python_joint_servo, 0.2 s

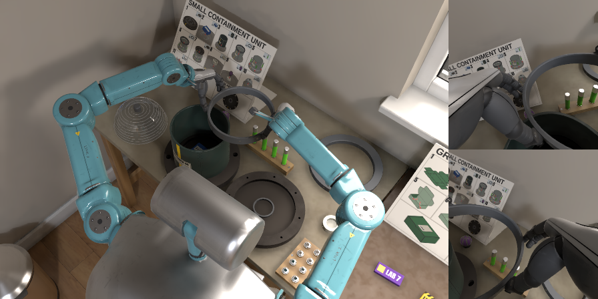R joints 111 9 -83 79 63 -70 86, 639 71 977, 2 40 -92, 100 -8 -1, 76, tips 9 2 125, 20 94 126, 4 91 125. L joints 129 57 -108 91 95 -52 45, 643 272 979, 0 -35 -94, -100 -4 1, 80, tips 10 1 124, 20 -94 125, 4 -94 125. Torso joints 173. Base. Camera -160 -231 2050, 50 29 -82, 50 -86 0
right.servo_j([1.937, 0.162, -1.447, 1.383, 1.102, -1.227, 1.507])
right.gripper.move(0.076)
right.move_thumb(0.009, 0.002, 0.125)
right.move_index(0.020, 0.094, 0.126)
right.move_middle(0.004, 0.091, 0.125)
left.servo_j([2.251, 0.989, -1.882, 1.590, 1.661, -0.905, 0.779])
left.gripper.move(0.080)
left.move_thumb(0.010, 0.001, 0.124)
left.move_index(0.020, -0.094, 0.125)
left.move_middle(0.004, -0.094, 0.125)
torso.move(0.173)
base.move(0.000, 0.000, 0.000)

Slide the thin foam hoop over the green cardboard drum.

right.servo_j([1.946, 0.115, -1.445, 1.407, 1.083, -1.259, 1.573])
right.gripper.move(0.074)
right.move_thumb(0.015, 0.002, 0.125)
right.move_index(0.021, 0.091, 0.126)
right.move_middle(0.004, 0.092, 0.125)
left.servo_j([2.267, 1.068, -1.874, 1.648, 1.663, -0.927, 0.756])
left.gripper.move(0.079)
left.move_thumb(0.016, 0.000, 0.125)
left.move_index(0.021, -0.093, 0.125)
